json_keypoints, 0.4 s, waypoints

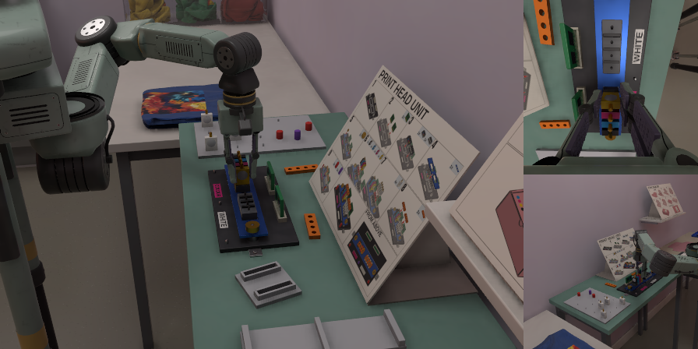R 550 26 79, 1 0 -100, -97 23 -1, 29. Base. Camera 182 -994 644, 33 82 -47, 93 -38 -1
{"arm": {"points": [548.6, 26.1, 199.2, 573.4, 20.7, 79.4, 526.0, 31.8, 79.0]}, "base": [0.0, 0.0, 0.000]}

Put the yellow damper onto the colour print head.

{"arm": {"points": [549.3, 26.0, 199.2, 578.7, 19.4, 79.4, 521.4, 33.0, 79.0]}, "base": [0.1, 0.0, 0.000]}
